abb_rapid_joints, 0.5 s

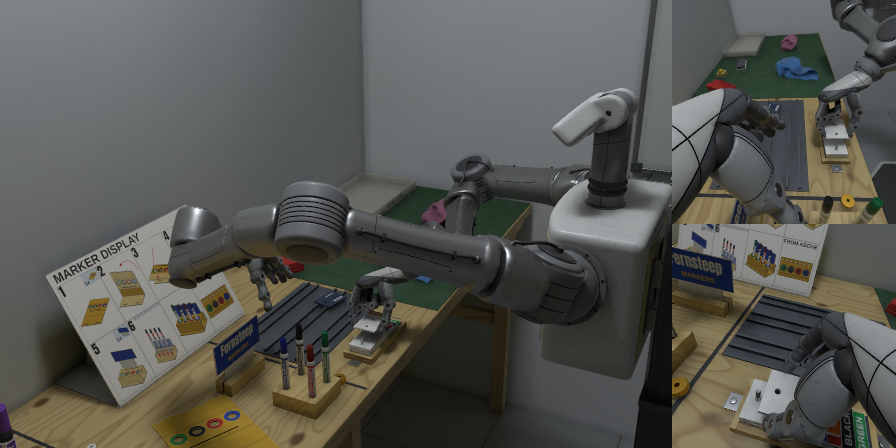R joints 73 42 -90 134 23 -76 130, 519 45 64, 2 43 -90, 100 -5 0, 31, tips 13 17 134, 17 79 135, 7 49 67, -11 46 60. L joints 107 61 -132 74 0 70 111, 622 221 209, -47 -17 -87, -35 94 0, 104, tips 9 10 133, 25 -112 135, 7 -113 135, -11 -113 131. Torso joints 637. Base. Camera -185 1319 916, 48 -79 -39, -86 -51 -3
T_ROB_R: MoveAbsJ [72.7,41.7,-90.1,133.7,23.2,-76.5,130.0], vmax, fine, tool0;
T_ROB_R: g_MoveTo 30.7;
T_ROB_R: Set_thumb [13.0,16.8,133.9];
T_ROB_R: Set_index [16.6,78.6,134.9];
T_ROB_R: Set_middle [7.0,48.7,67.4];
T_ROB_R: Set_ring [-10.7,46.1,60.1];
T_ROB_L: MoveAbsJ [106.9,61.1,-132.0,74.1,0.1,70.3,110.7], vmax, fine, tool0;
T_ROB_L: g_MoveTo 103.7;
T_ROB_L: Set_thumb [8.8,10.0,133.1];
T_ROB_L: Set_index [24.9,-112.4,134.9];
T_ROB_L: Set_middle [6.5,-112.6,135.3];
T_ROB_L: Set_ring [-11.4,-113.2,131.3];
Set_torso [636.5];
Set_base [0.0,0.0,0.0];

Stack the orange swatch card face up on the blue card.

T_ROB_R: MoveAbsJ [73.4,40.7,-90.5,133.0,23.3,-76.5,130.6], vmax, fine, tool0;
T_ROB_R: g_MoveTo 15.8;
T_ROB_R: Set_thumb [13.0,43.7,127.9];
T_ROB_R: Set_index [19.4,54.5,128.5];
T_ROB_R: Set_middle [7.0,48.4,67.8];
T_ROB_R: Set_ring [-10.7,45.6,60.3];
T_ROB_L: Set_thumb [8.8,9.9,133.1];
T_ROB_L: Set_index [24.9,-112.5,134.8];
T_ROB_L: Set_middle [6.5,-112.5,135.3];
Set_base [0.1,0.0,0.0];
